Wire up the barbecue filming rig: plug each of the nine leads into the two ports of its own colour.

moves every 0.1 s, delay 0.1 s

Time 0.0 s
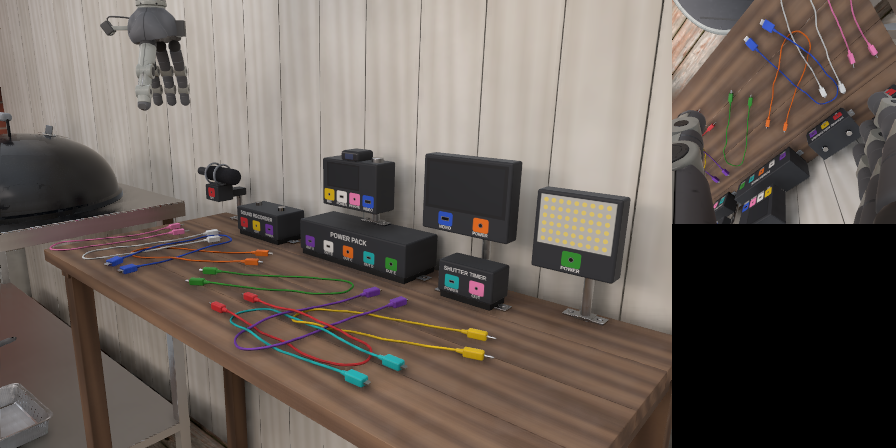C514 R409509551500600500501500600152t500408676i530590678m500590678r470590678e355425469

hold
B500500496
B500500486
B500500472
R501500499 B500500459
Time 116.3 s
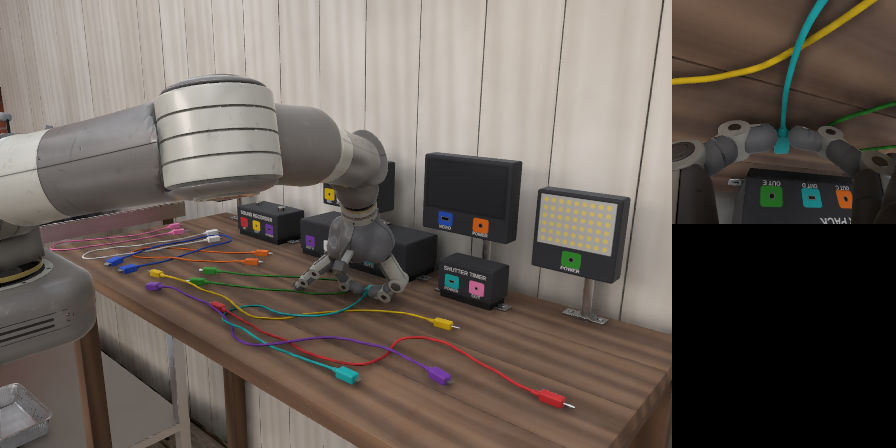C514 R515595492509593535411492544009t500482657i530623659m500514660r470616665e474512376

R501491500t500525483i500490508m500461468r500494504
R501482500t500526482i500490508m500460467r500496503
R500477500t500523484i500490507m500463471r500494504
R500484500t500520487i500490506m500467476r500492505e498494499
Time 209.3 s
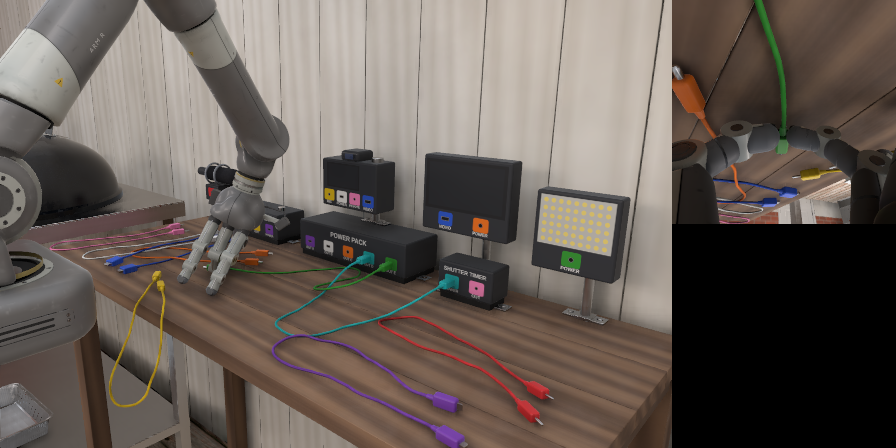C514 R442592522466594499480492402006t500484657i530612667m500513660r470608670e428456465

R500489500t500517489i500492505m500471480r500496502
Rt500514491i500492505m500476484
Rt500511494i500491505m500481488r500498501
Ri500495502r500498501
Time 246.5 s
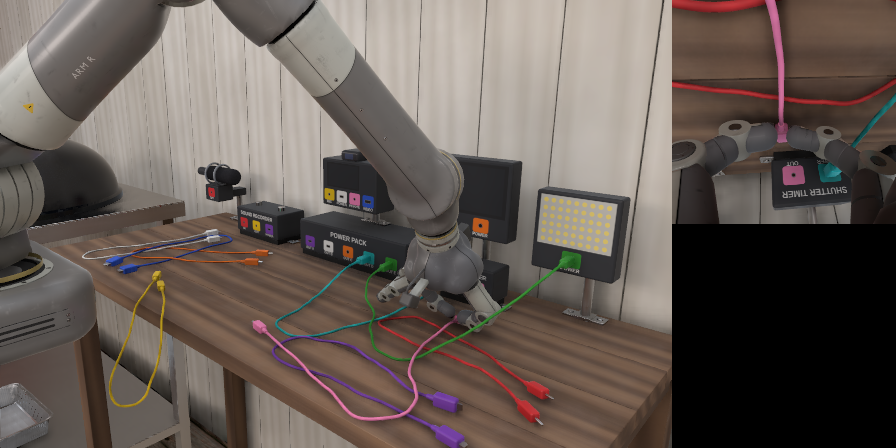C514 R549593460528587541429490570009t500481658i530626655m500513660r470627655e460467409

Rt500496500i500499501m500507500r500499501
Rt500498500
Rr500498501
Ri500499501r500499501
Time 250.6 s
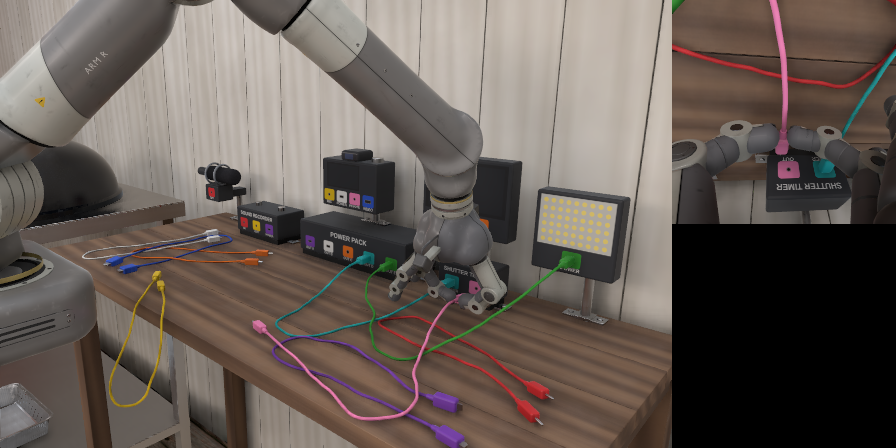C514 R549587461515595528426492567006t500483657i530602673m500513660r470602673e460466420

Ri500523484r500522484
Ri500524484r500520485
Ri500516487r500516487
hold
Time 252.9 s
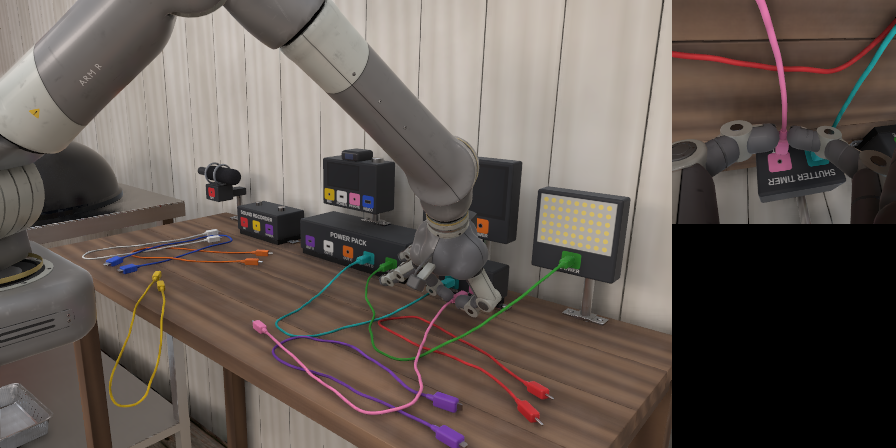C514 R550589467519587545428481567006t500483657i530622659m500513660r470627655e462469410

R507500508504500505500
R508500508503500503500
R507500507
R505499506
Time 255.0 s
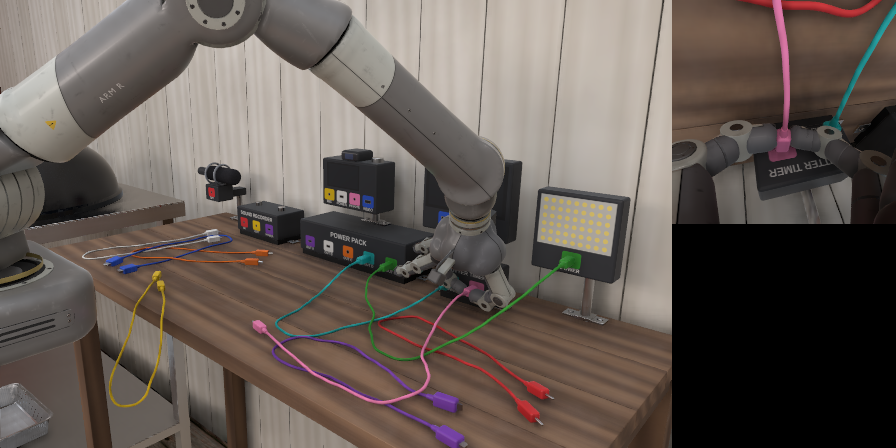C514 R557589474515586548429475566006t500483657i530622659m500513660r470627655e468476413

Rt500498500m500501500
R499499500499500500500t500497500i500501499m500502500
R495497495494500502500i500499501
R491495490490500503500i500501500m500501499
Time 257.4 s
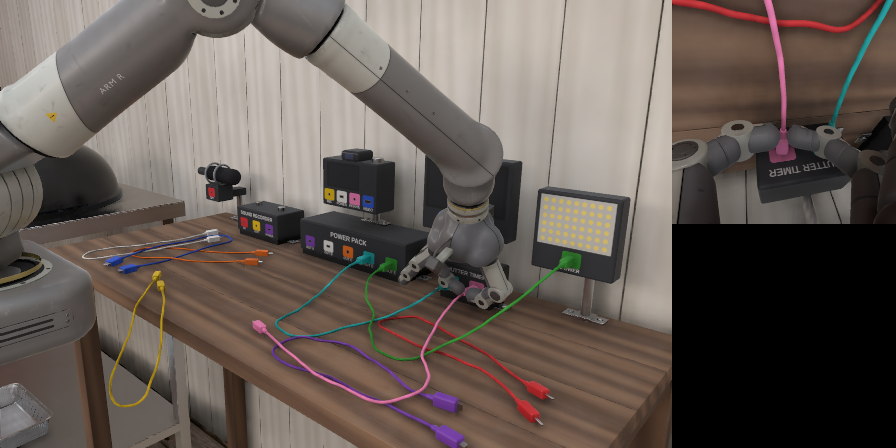C514 R555588472512591539430480568005t500484658i530606671m500513660r470608668e467474419

R507501508t500524483i500495503m500463470r500494504
R505500505t500526481i500494503m500461466r500494504
R502498502r500494504
R500498500i500497501r500493504
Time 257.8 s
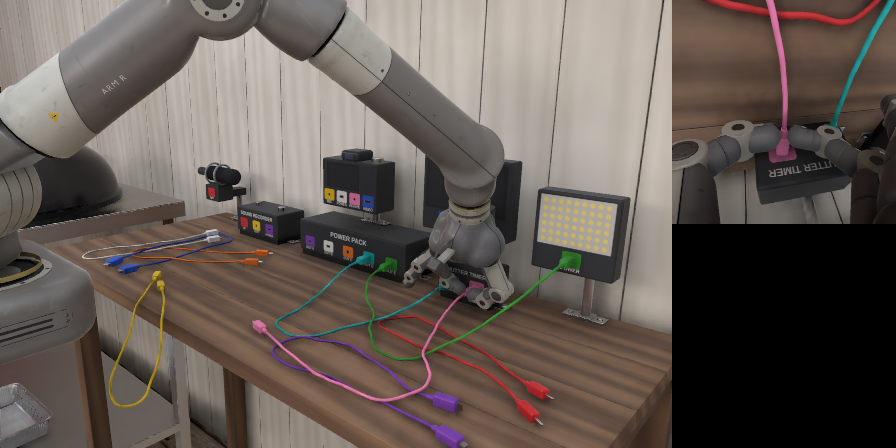C514 R556588473512591540430480568005t500484658i530599675m500513660r470601673e467474421

R499498500i500498501
Ri500497501
hold
hold
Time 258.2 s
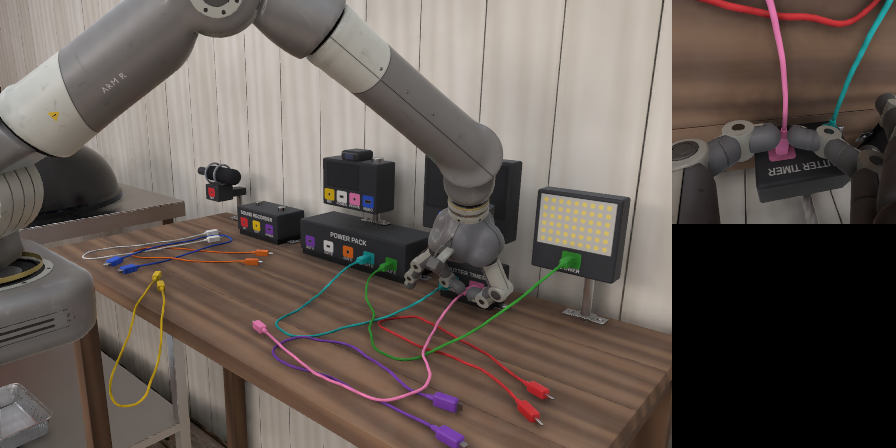C514 R556588473513591540429480568005t500484658i530596676m500513661r470596676e467474420

hold
hold
R500500501t500523482m500464470r500499500
R499499500t500511493m500481489
R495497496t500499500m500499500r500501500
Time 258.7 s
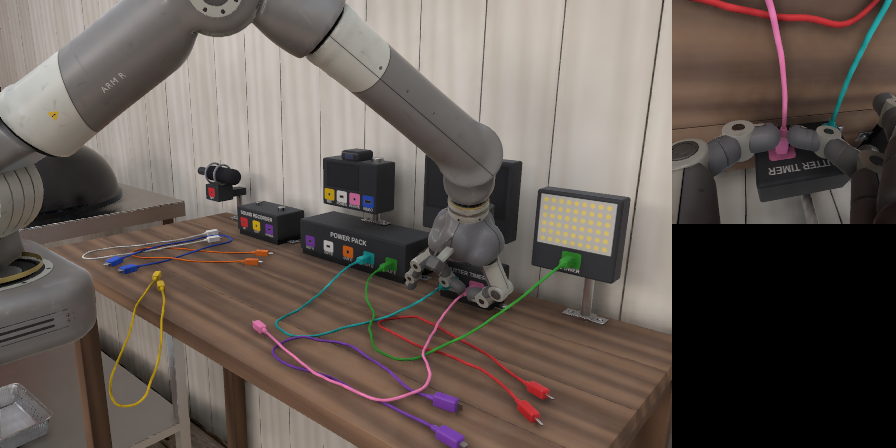C514 R556588473513591539430480568005t500484658i530594677m500513661r470595676e467473420

R490492490t500498500m500502500r500501500
R481476485t500497500m500504500
R473462486t500495500i500509496m500507500r500508496
R462468504i500519490r500516491
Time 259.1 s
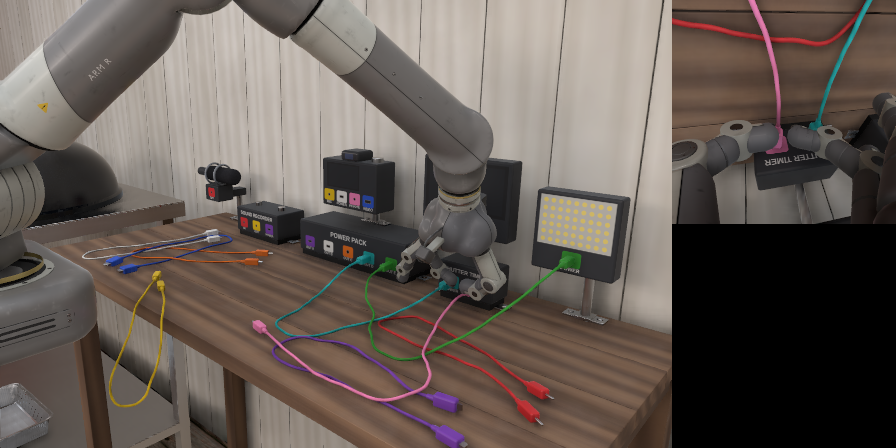C514 R550580469513591540430480568009t500482658i530594676m500515661r470596676e462468418

R455482523t500498500i500523486r500521487
R452493534499501501500i500519487m500501500r500519487
R451498535499503501500i500512491r500513490
R450501535499506500500i500507494r500508493
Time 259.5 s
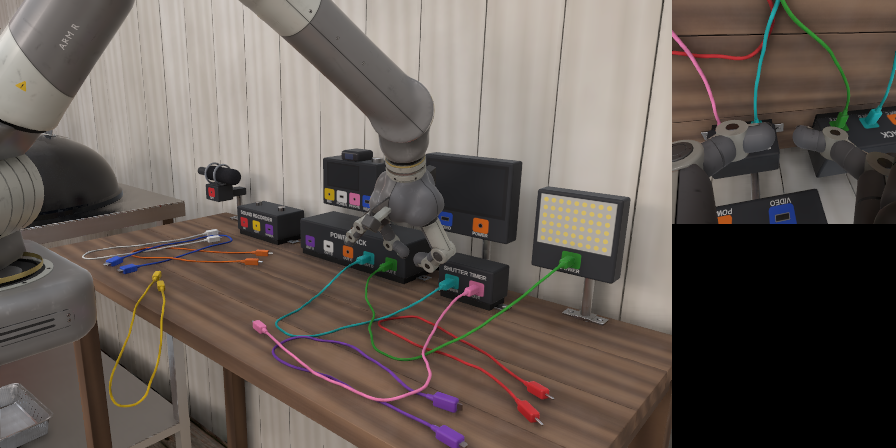C514 R530573479513591539431481569015t500479658i530619662m500518660r470619662e447455420

R452502534499510500500i500504496
R457501532499512499500r500504496
R462500528499513499500
R465501525499512500500i500503497
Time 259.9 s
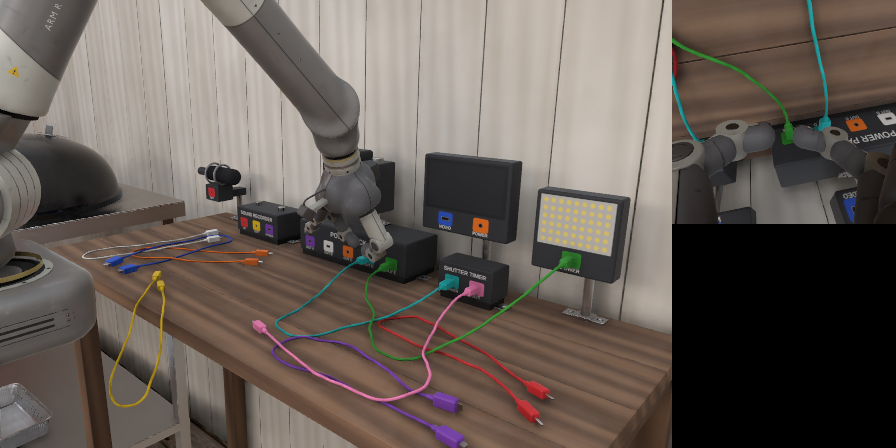C514 R510574493521591535442483580015t500479658i530620661m500518660r470621661e434447429

R467501524498511500500i500503497
R469501522498511500500i500503497e479494516
R470500522499511500500i500506495e482496513
R471501521499511500500e482497514
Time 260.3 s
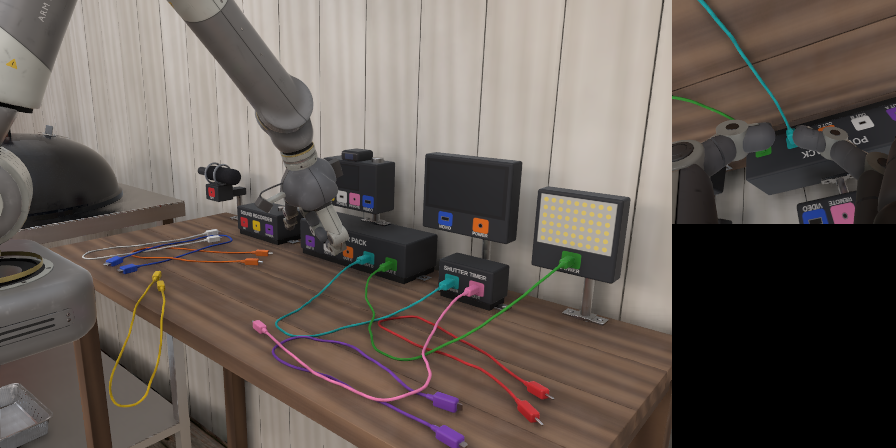C514 R496574504527592529457485589015t500479658i530618663m500518660r470621660e423443437

R470501522498511500500i500507493e483498514
R470500522498511499500i500503497e485499514
R469501522498512499500i500502498e487500514
R467502524499512500500i500504496e489501515
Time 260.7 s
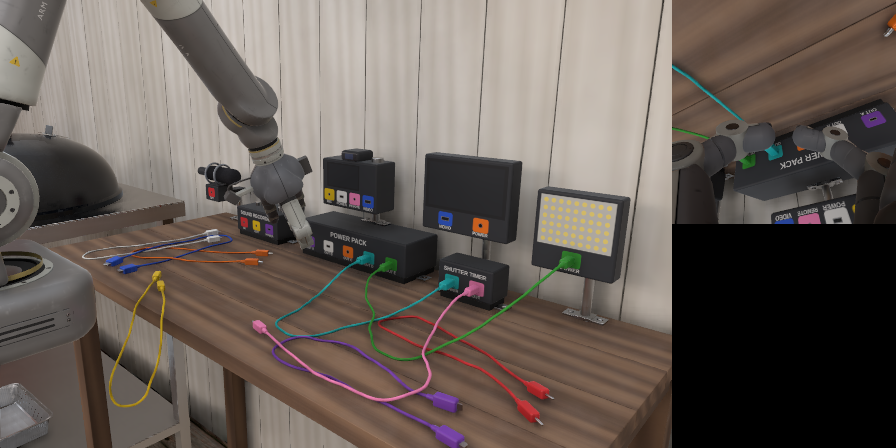C514 R483574514532592522473487595015t500479658i530622660m500518660r470621660e415442443

R467503525499513500500e489503518
R463504527498514500500i500504496
R459505531498515500500i500503497
R457509535498517500500
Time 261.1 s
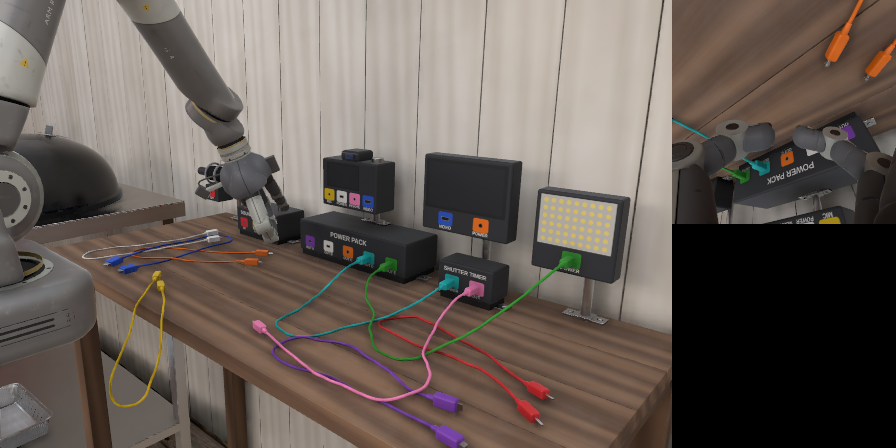C514 R467576525535593512493489599015t500479658i530622659m500518660r470621660e410443452

R459512538498517500500
R471517529498512500500i500503497
R487522514499505501500
R498517503
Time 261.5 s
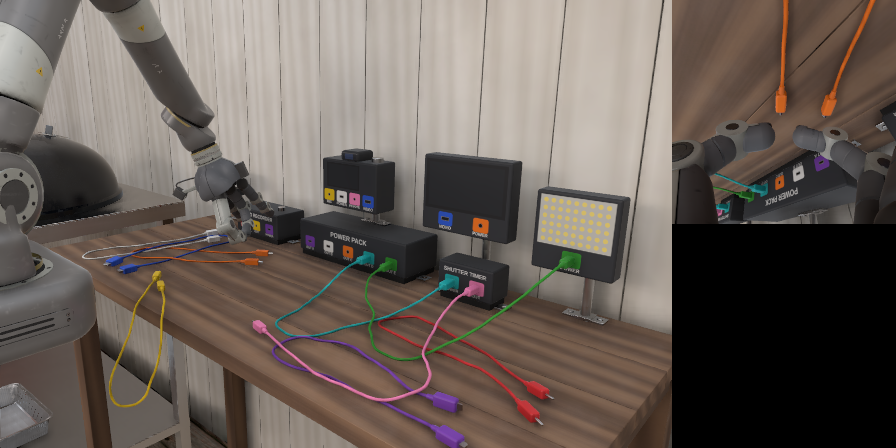C514 R452583539537593501514493599015t500479658i530621660m500518660r470621660e406450467

R501506500501500500500
Ri500503497
R499500499
hold
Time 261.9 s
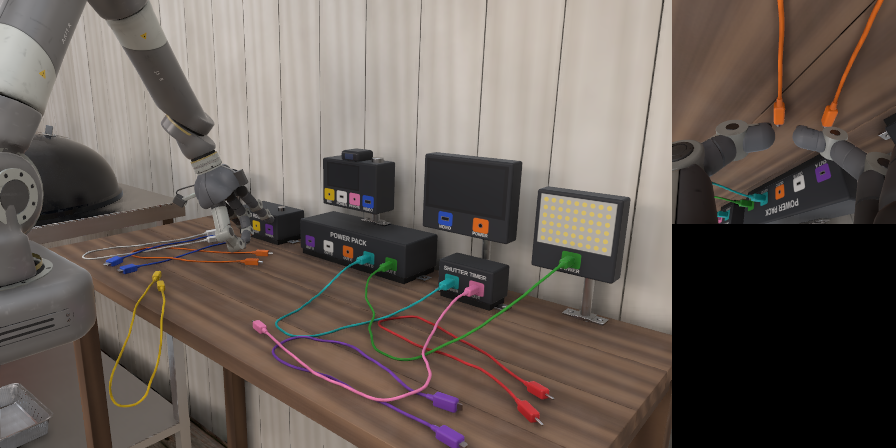C514 R452585539537593502514492599015t500479658i530620661m500518660r470621660e406452471

Ri500503497
hold
R500502500t500497500i500503497m500503500
R501509500i500503497
R500516500i500503497
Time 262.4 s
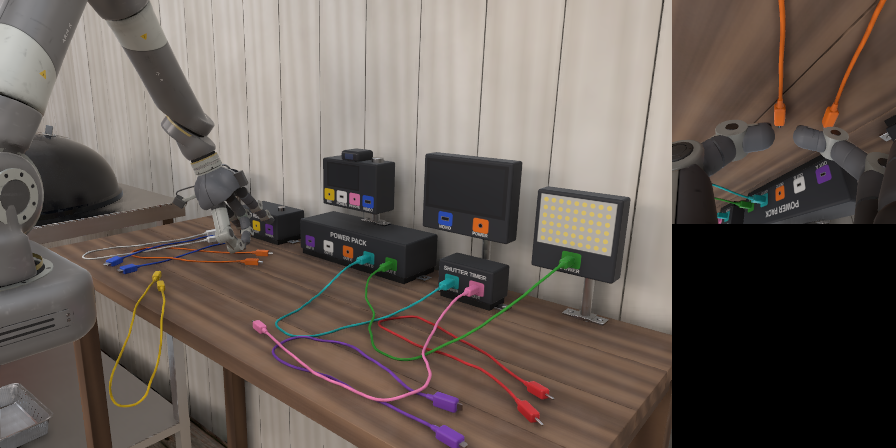C514 R452586539537593502514492599018t500478658i530618663m500519660r470621660e406452471

R500518500i500503497
R500516500
R500513500i500505496
R500508500i500506495
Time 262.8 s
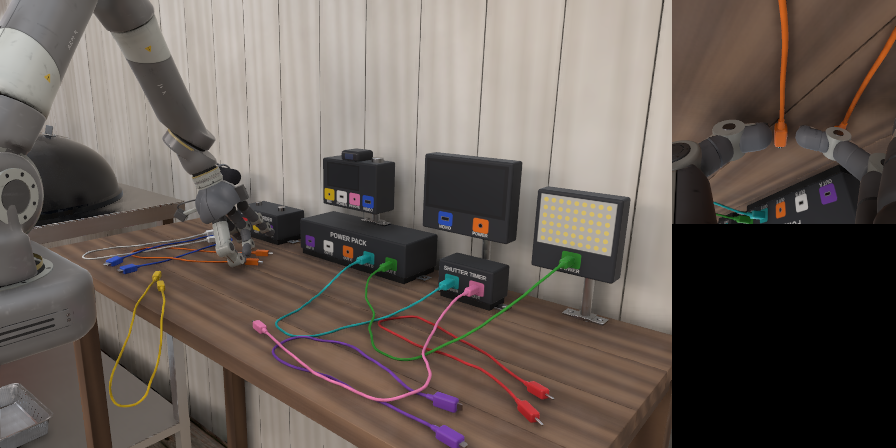C514 R452594539537593502514492599021t500477658i530615665m500521661r470621660e407455475

Ri500506495
Ri500505496
Ri500505495
Ri500505495
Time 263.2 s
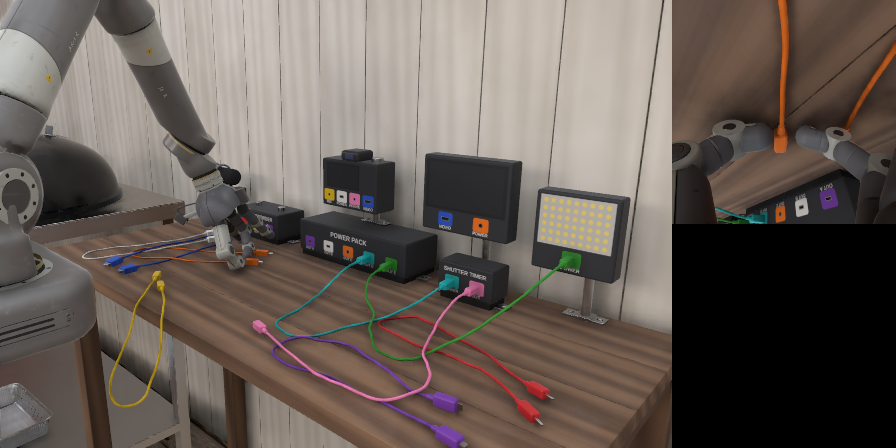C514 R452595539537593502514492599021t500477658i530621660m500521661r470621660e407456476

Rt500504500i500503497m500494499r500504496
hold
hold
Rt500503500m500495500
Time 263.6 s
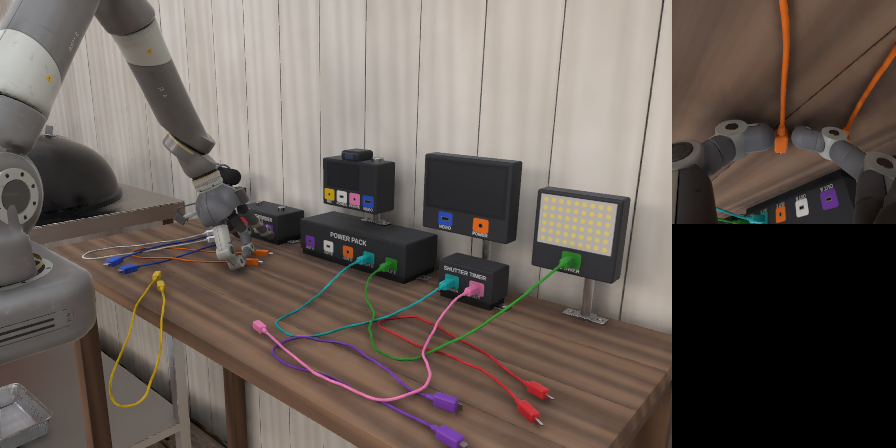C514 R452595539537593502514492599013t500480657i530625656m500516660r470620661e407456476

R501501500t500503501m500496501
Rm500496501
Rt500500499i500499501m500498499r500504496
Rt500510494i500495505m500482488r500502498
Rt500519487i500493506m500469475r500498501
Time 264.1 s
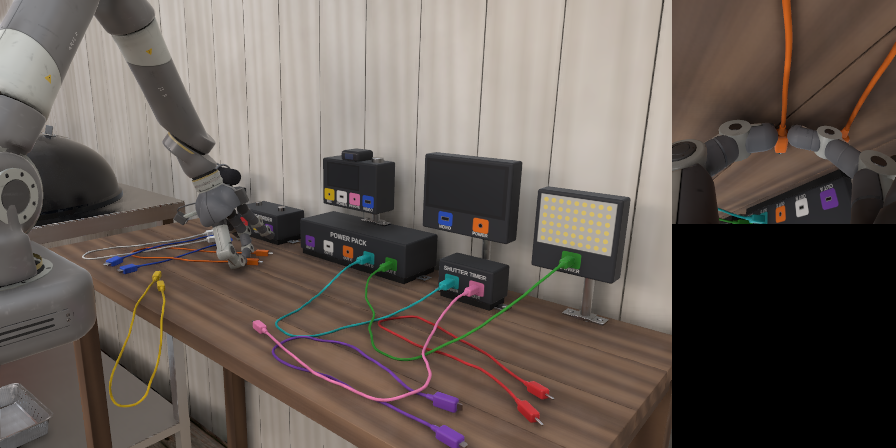C514 R452595539537593502514492599008t500482658i530625657m500513661r470620661e407456476

Rt500523483i500493506m500465469r500495504
R500499500i500492506r500494504
R500495500t500526482i500492506m500463468r500496503
R500489500i500492506m500463469r500498502
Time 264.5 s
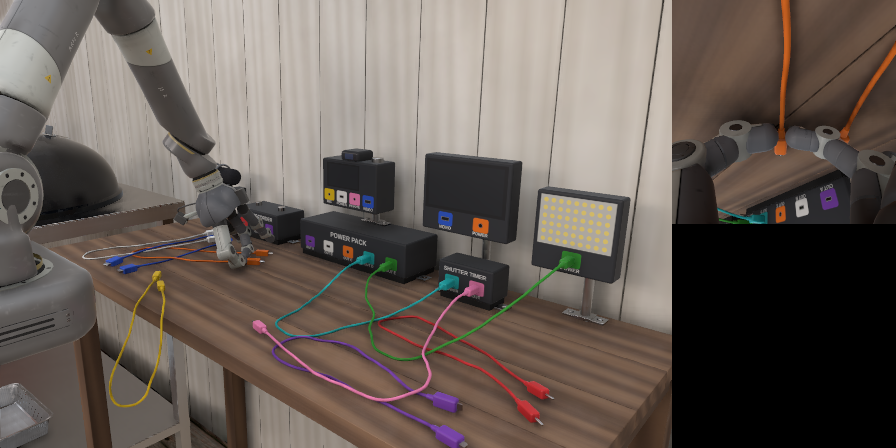C514 R452595539537593502514492599005t500482658i530618662m500511659r470612668e407456476

R500480500t500525482i500492505m500466473r500499500
R501477500t500525482i500492505m500469478r500497502
R500486500t500519488i500492505m500480489r500493504
Rt500517489i500492505m500481490r500493504
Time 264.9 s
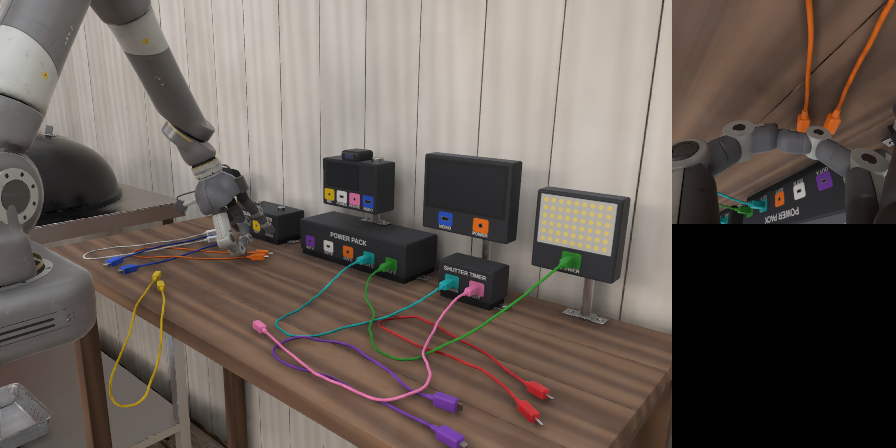C514 R452588539537593502514492599000t500485657i530608669m500503654r470607670e406453472

Rt500520487i500492505m500477486r500498501
Rt500523483i500494503m500474481r500499500
Rt500526481i500497501m500470477r500499500
Rt500526480m500469475r500498501
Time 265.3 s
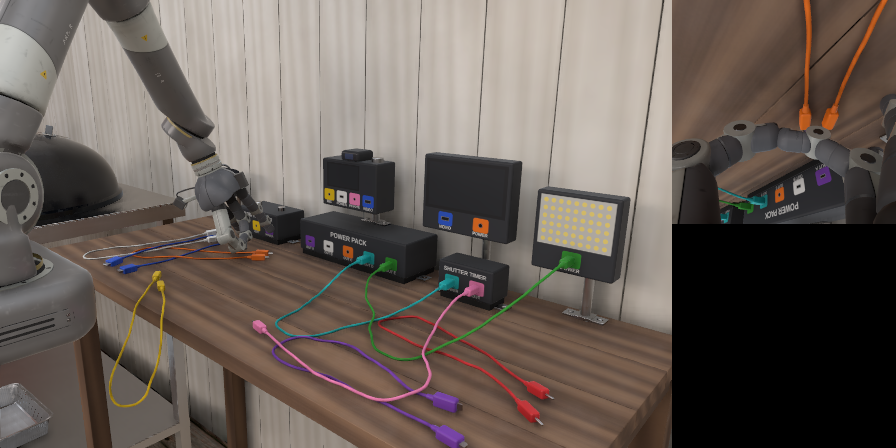C514 R452587540537593502514492599000t500486659i530600674m500503655r470602674e406452471

Rt500522482i500493503m500473479r500492504
R500500500500499500500t500520484m500475481
R501499502500497500500t500510490i500505498m500488490r500504498
R502499505500494500500t500496498i500521488m500508501r500516490
R503499508500490500500t500487501i500522487m500521505r500525484
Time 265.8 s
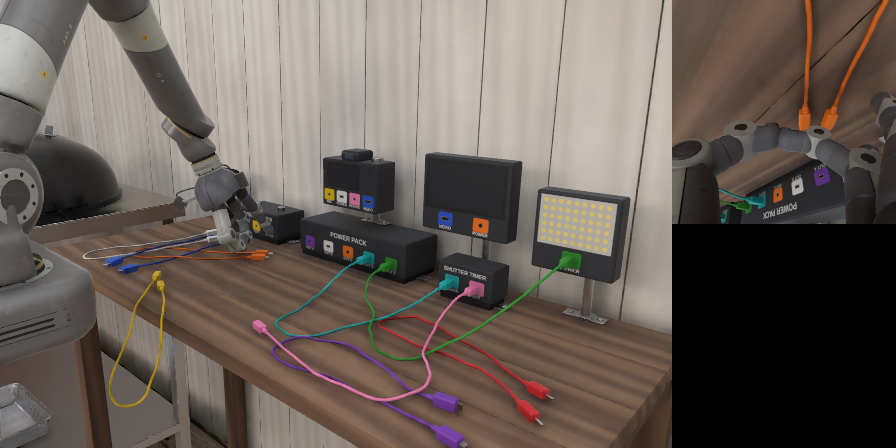C514 R452587540537593503512492599000t500486659i530594677m500503655r470596677e406452471

R504498509500488500500t500487501i500517489m500521506r500520486
R505498509500487500500t500491501i500514489m500515504r500514489
R504498510500488500500i500510491m500505501r500506494
R504499507500491500500t500500499i500507494
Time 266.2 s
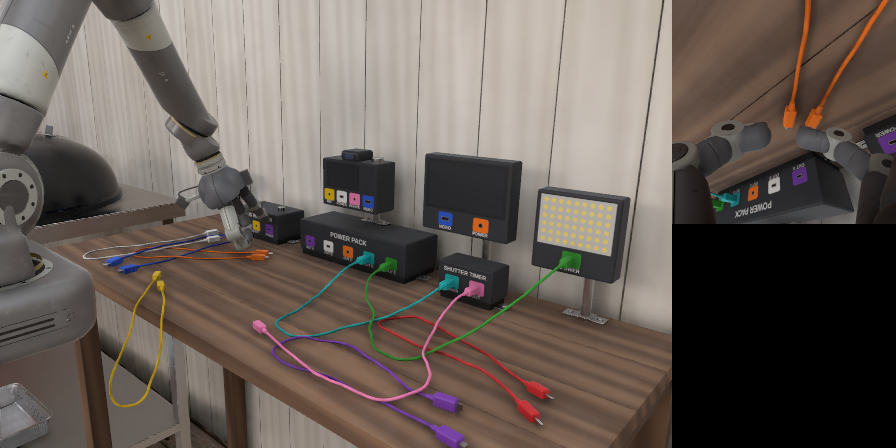C514 R454586544536593509495493600024t500475659i530618663m500523660r470620661e409452470

R502499505501493500500m500499500r500505496
Rt500501500
Rt500501500m500498500
Rt500501500r500504496
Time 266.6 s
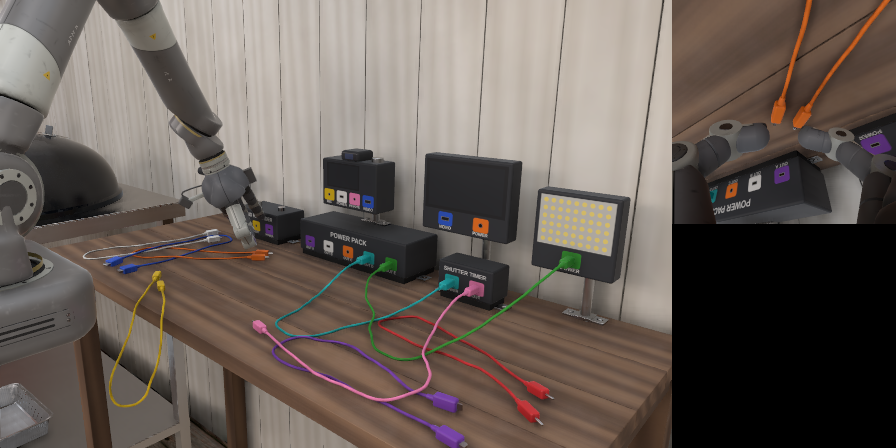C514 R455585546535593513484492598025t500475657i530625656m500523660r470621660e410452470

Rt500501500
Rt500501500
Rt500502500m500499500r500504496
R500506500r500503497
R501514500t500501500
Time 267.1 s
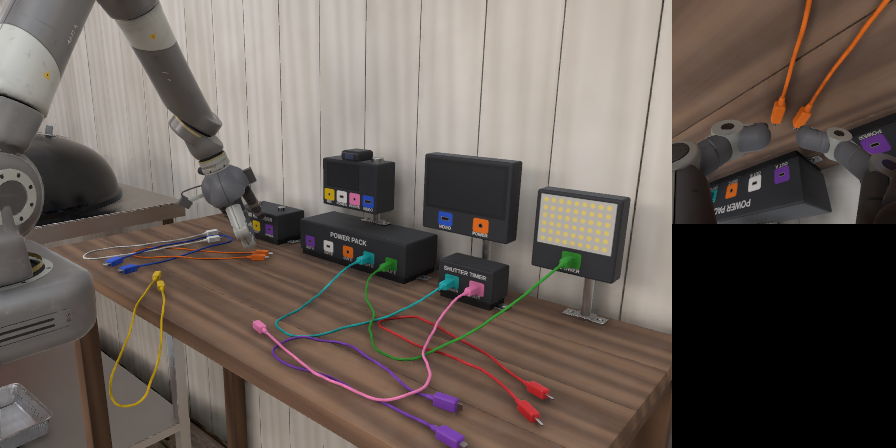C514 R455586546535593513484492598022t500476658i530625657m500521660r470622660e410452470

R501518500
R500518500
R500515499r500503497
R500510500
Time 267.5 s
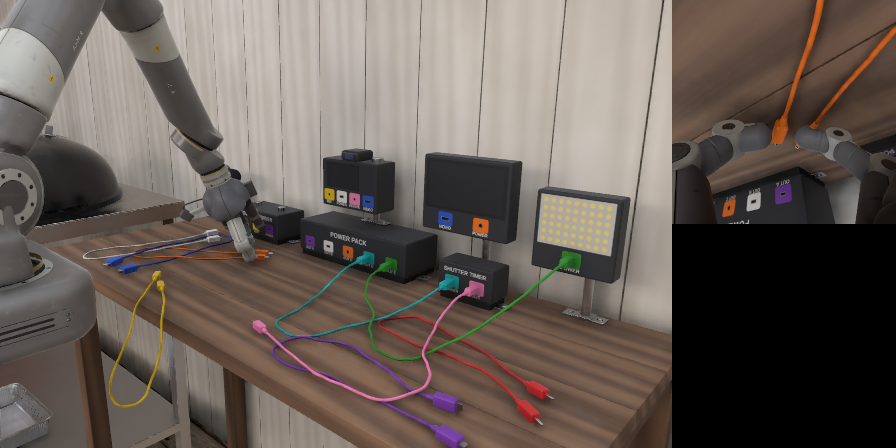C514 R455593546535593513484492598021t500477658i530625657m500521660r470621661e411455474

R500506500
Rr500503497
hold
Rr500503497
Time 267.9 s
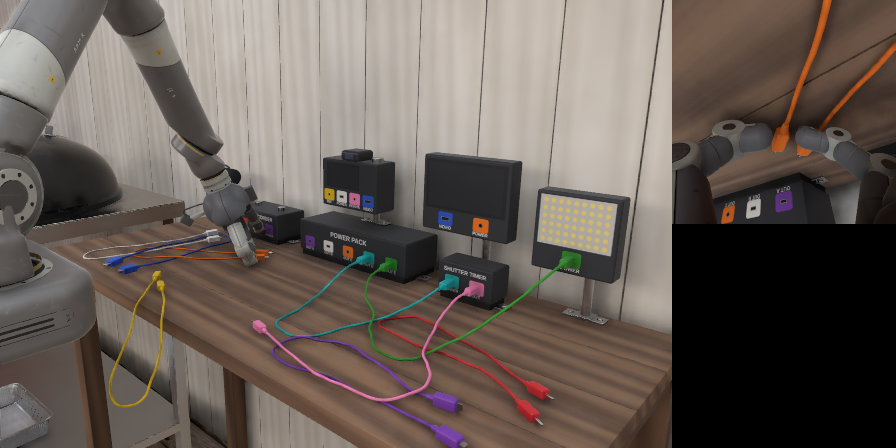C514 R455595546535593513484492598020t500477657i530625657m500521660r470619662e411456476

Rt500500501m500499500r500506495
R500502500t500504501m500496500
R500502499
Rm500496501
R499501500t500503501m500496500
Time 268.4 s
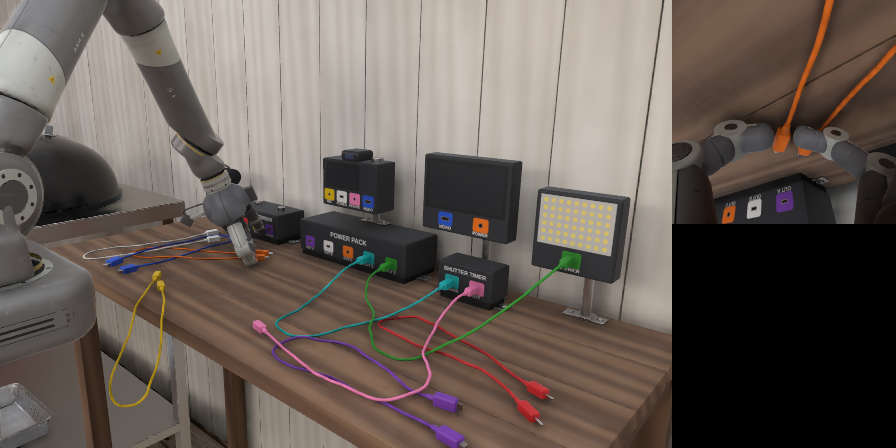C514 R455595546535593513484492598015t500480657i530625657m500518660r470623658e411456475

R498498499t500503501m500495500
R497493497t500503501m500495500
R495484495t500504497i500498501m500490495r500499500
R493476492t500512492i500495505m500480486r500496504
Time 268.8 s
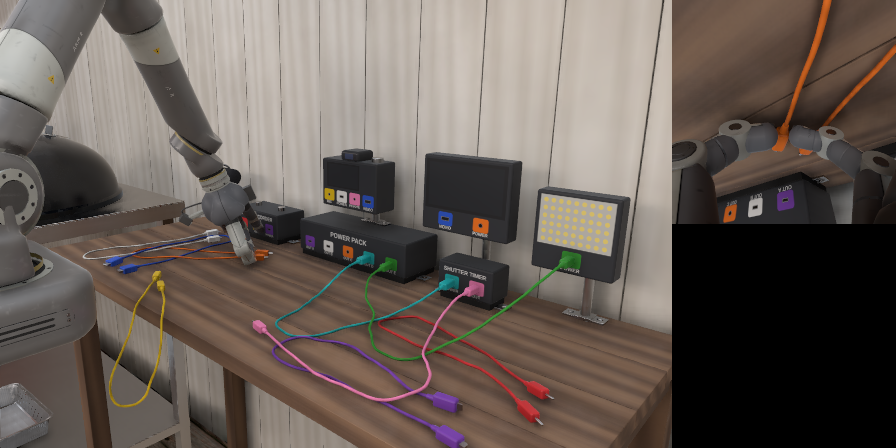C514 R454594545535593513484492598009t500482658i530625657m500514661r470624657e410455474

R494481494t500513492i500493506m500480487r500491507
R498492498i500492506m500481489r500491507
R500500500499500501500t500516490i500492506m500478487r500492506
Ri500492506m500479487r500492505
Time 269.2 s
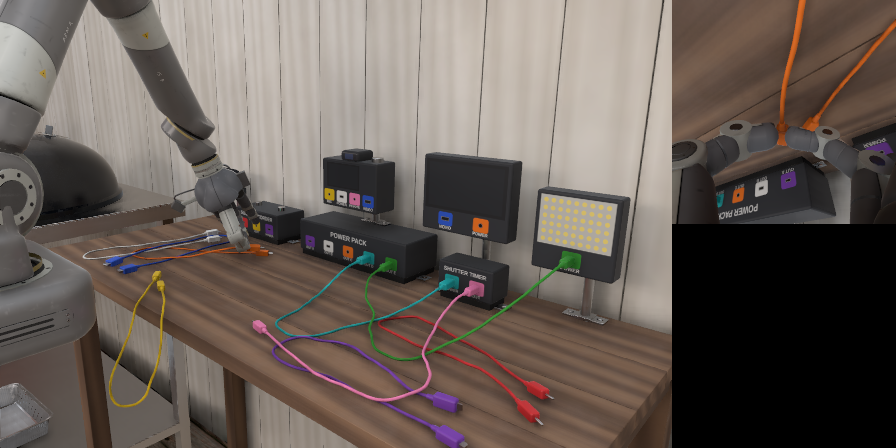C514 R452587543535593514484492598005t500482659i530618663m500511658r470616665e408451468

Rt500518488i500492505m500479488r500492505
Rt500520486i500492505m500485494r500492505
Rt500518488i500512491m500486495r500512491
Ri500518486m500485493r500520485
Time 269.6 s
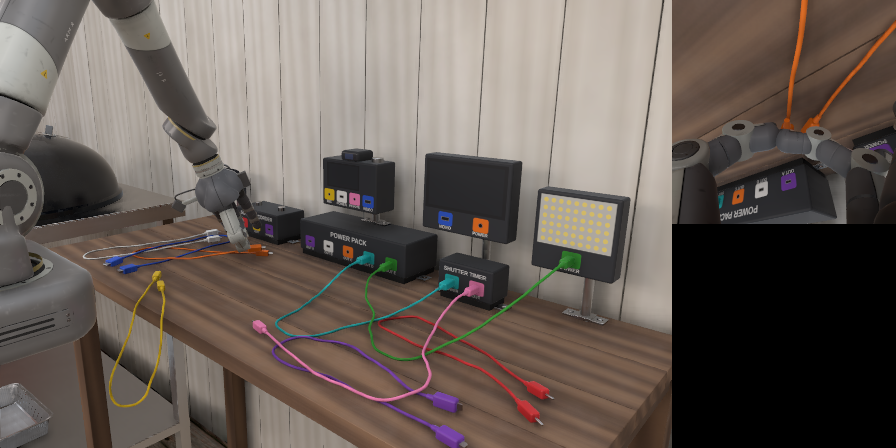C514 R452587543534593513484492598000t500485659i530608669m500503654r470606671e409451469

hold
hold
Rr500503497
hold
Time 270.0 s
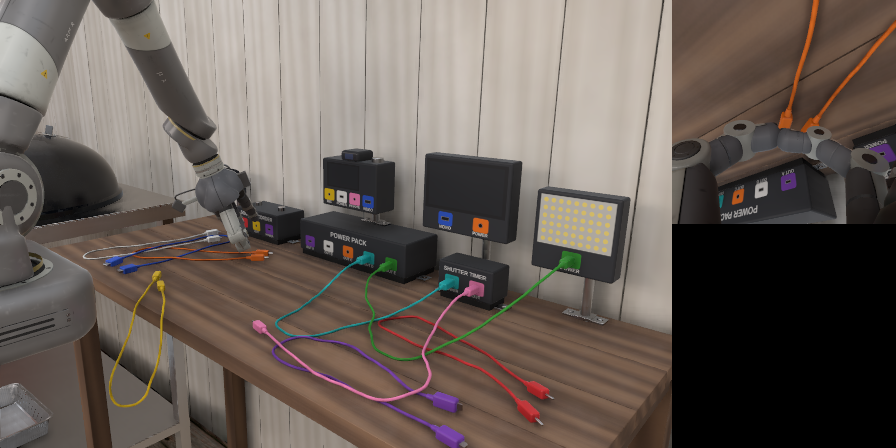C514 R452587543534593513484492598000t500485659i530625656m500503654r470625657e409451469

hold
hold
hold
hold
R503501502500501500500t500497499i500499501m500512506r500502498
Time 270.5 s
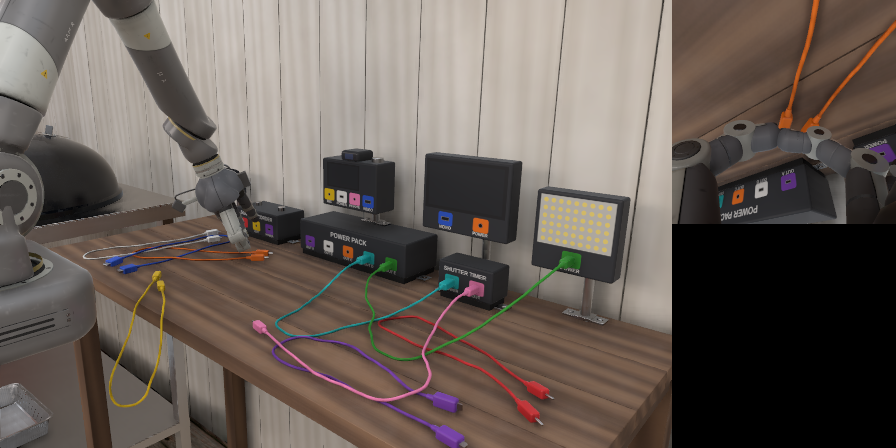C514 R452587543534593513484492598000t500485659i530626655m500503654r470623658e409451469

R505502504500502500500t500491499m500518506
R506502506500502500500t500491499
R506502505500502500500m500511502
hold
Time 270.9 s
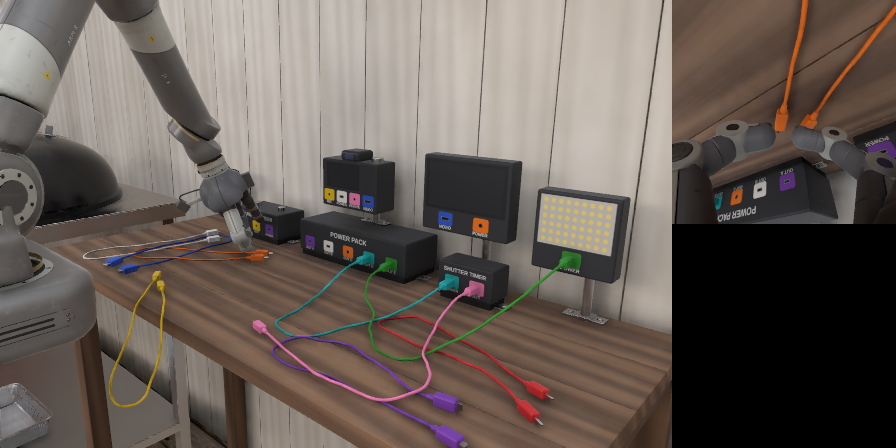C514 R454588545534593512487492599017t500479658i530625656m500519660r470623659e410452470

R501500501t500499500m500501500
hold
hold
R500506500
R500512500
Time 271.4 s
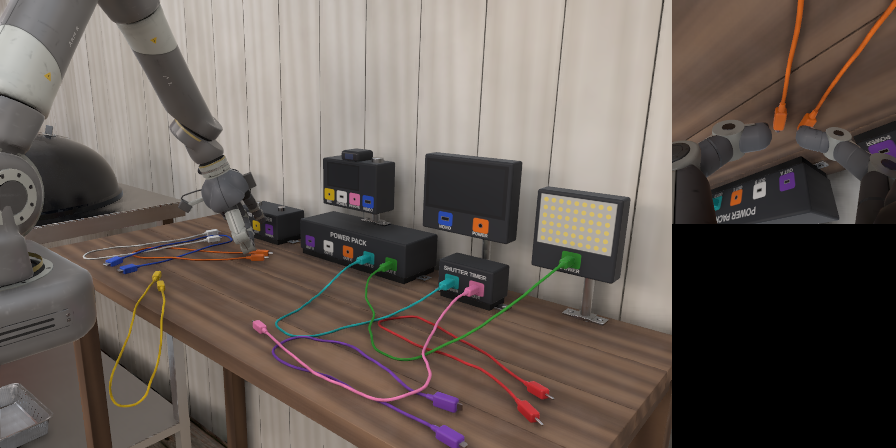C514 R454588545534593512487492599021t500477658i530625656m500521660r470623659e410453471

R500515500
R500513500
R500510500
R499507500
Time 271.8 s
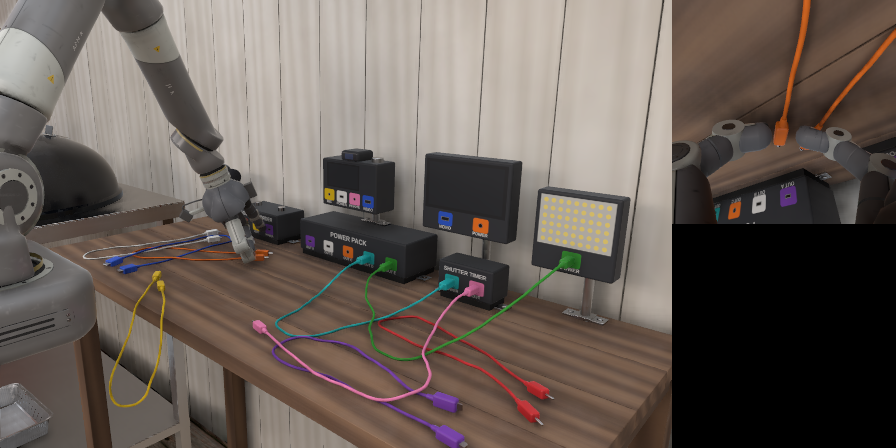C514 R454594545534593512487492599021t500477658i530625656m500521660r470623659e411456475

hold
R500502500
R500502500
hold
Rt500504501m500496500r500502498
Rt500505501m500495500
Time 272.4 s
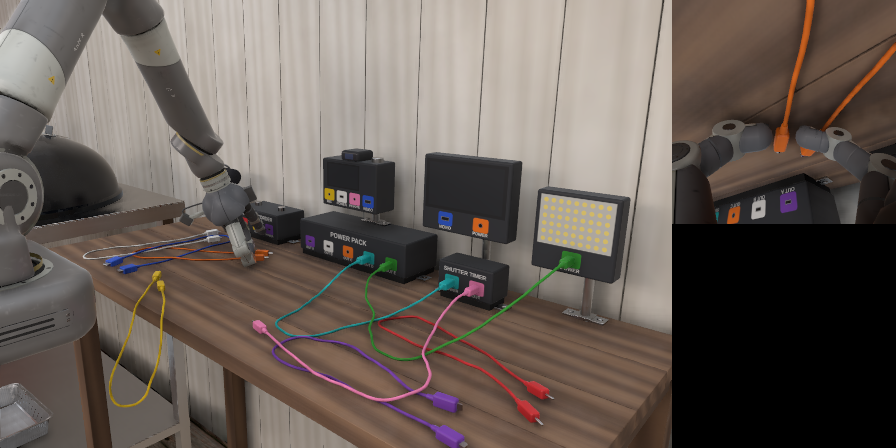C514 R454595545534593512487492599021t500477657i530625656m500521660r470623659e411456476

Rm500495500
Rt500503501m500495500
Rt500503501m500495500
Rt500499501m500499500
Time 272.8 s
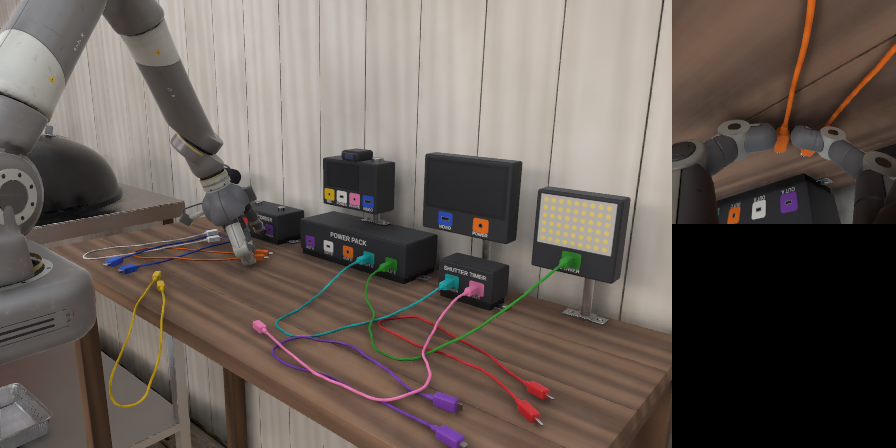C514 R454595545534593511487493599011t500482658i530625656m500516660r470622659e411456476

Rt500507495i500497503m500485491r500501499
Rt500517489i500494505m500472479r500497502
R500501500t500524483i500493506m500463469r500494505
R499496499t500523484i500492506m500465471r500492506
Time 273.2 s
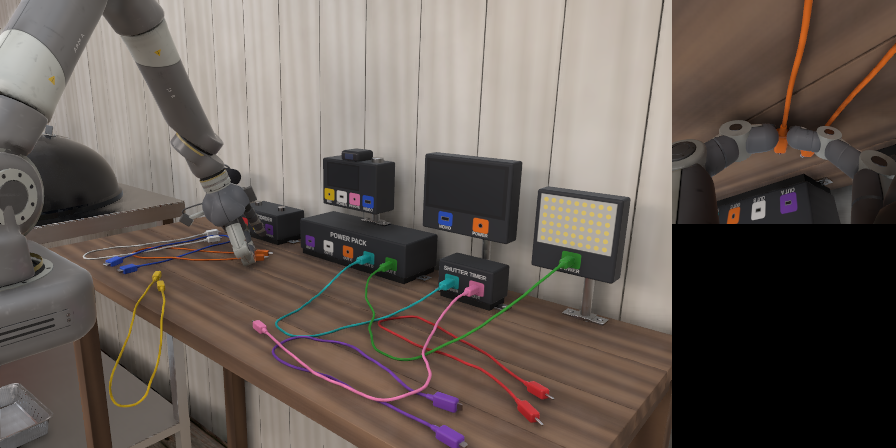C514 R454595545534593512487492599007t500483657i530623659m500513659r470620661e411456476

R497490497t500525483i500492506m500463471r500494504
R496482495i500492506m500465473r500495503
R495477494t500522484i500492505m500470478r500497502
R496484496t500522485i500492505m500480491r500497502
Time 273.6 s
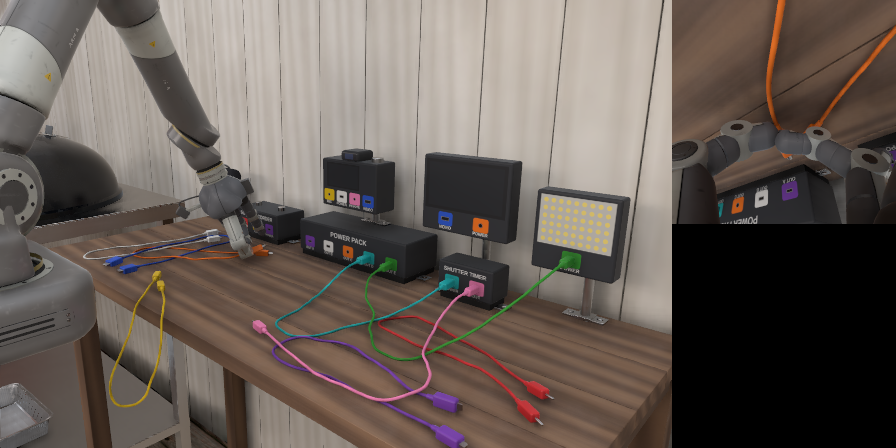C514 R453589544534593512487492599000t500483659i530612667m500502651r470605672e409454472

Rt500519488i500492505m500485495
Rt500516490i500492505m500490498r500501499
Rt500517489i500492505m500489497r500503498
Ri500491504m500488496r500504497
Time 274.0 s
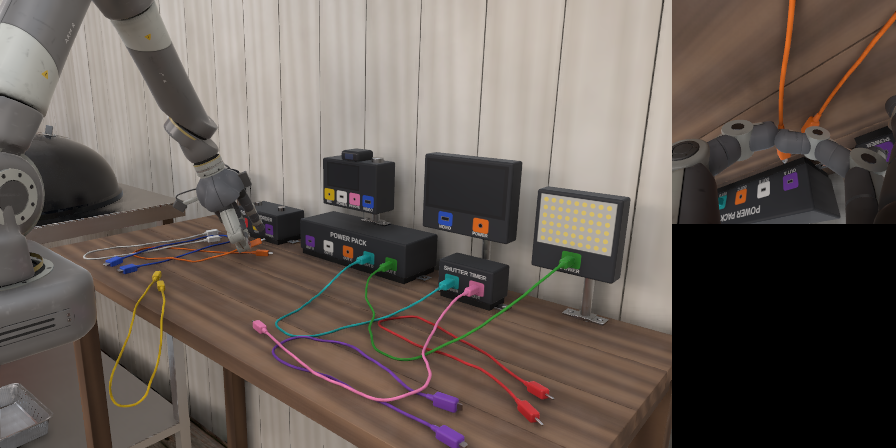C514 R452587543534593512487492599000t500483661i530603672m500502653r470601674e409452469

Ri500517489m500491497r500510494
Ri500524484r500510493
Ri500523484r500510493
Ri500513489r500510493
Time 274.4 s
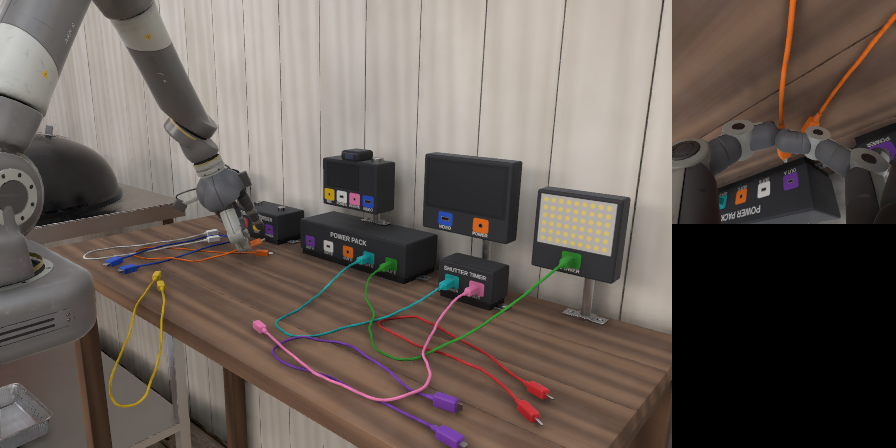C514 R452587543534593512487492599000t500483661i530617663m500502653r470606672e409452469

hold
Ri500504497r500510493
Rr500510492
hold
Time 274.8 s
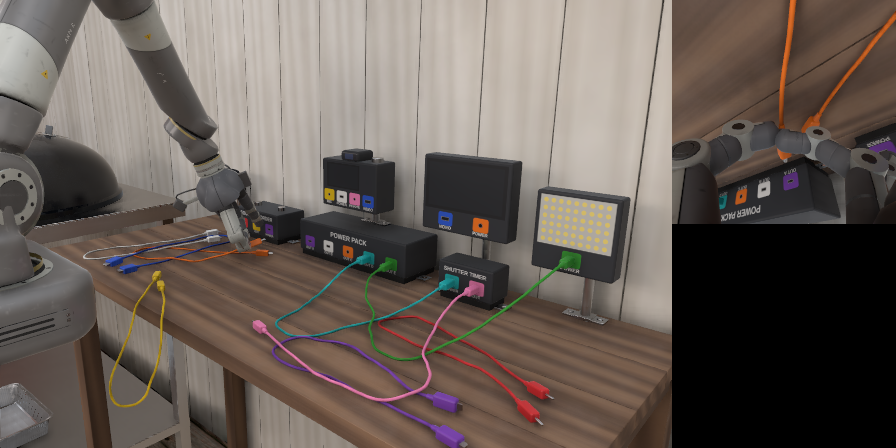C514 R452587543534593512487492599000t500484661i530626655m500502653r470613667e409452469

hold
hold
R498501491500505504500
R497503483500510507500
R497508482500512509500
